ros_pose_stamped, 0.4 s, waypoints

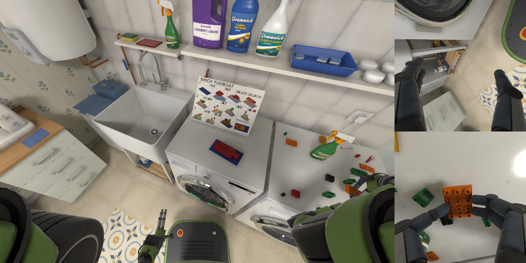R 285 -743 907, 0 0 -100, -77 63 0, 36, tips 0 -27 130, 12 26 131, -12 26 131. L 202 219 512, 72 0 -69, -69 0 -72, 126, tips 0 75 145, 12 -74 147, -12 -74 147. Base. Head 0 52. Camera 106 -3 1595, 62 0 -78, 0 -100 0
right_pose: {position: {x: 0.2847, y: -0.7429, z: 0.9067}, orientation: {x: 0.428, y: -0.904, z: -0.001, w: 0.002}}
right_gripper: {position: 0.0355}
right_thumb: {thumb_x: 0.0000, thumb_y: -0.0268, thumb_z: 0.1298}
right_index: {index_x: 0.0115, index_y: 0.0258, index_z: 0.1307}
right_middle: {middle_x: -0.0115, middle_y: 0.0258, middle_z: 0.1309}
left_pose: {position: {x: 0.2018, y: 0.2191, z: 0.5121}, orientation: {x: -0.650, y: 0.651, z: -0.275, w: 0.278}}
left_gripper: {position: 0.1261}
left_thumb: {thumb_x: 0.0000, thumb_y: 0.0751, thumb_z: 0.1455}
left_index: {index_x: 0.0115, index_y: -0.0741, index_z: 0.1465}
left_middle: {middle_x: -0.0115, middle_y: -0.0741, middle_z: 0.1465}
base: {forward: 0.0000, left: 0.0000, turn_left: 0.000}
head: {pan: 0.001, tilt: 0.899}

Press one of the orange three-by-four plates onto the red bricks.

right_pose: {position: {x: 0.3636, y: -0.6032, z: 0.9266}, orientation: {x: 0.572, y: -0.820, z: 0.001, w: -0.002}}
right_gripper: {position: 0.0207}
right_thumb: {thumb_x: 0.0000, thumb_y: -0.0238, thumb_z: 0.1289}
right_index: {index_x: 0.0115, index_y: 0.0234, index_z: 0.1306}
right_middle: {middle_x: -0.0115, middle_y: 0.0235, middle_z: 0.1308}
left_pose: {position: {x: 0.2020, y: 0.2195, z: 0.5118}, orientation: {x: -0.650, y: 0.651, z: -0.276, w: 0.277}}
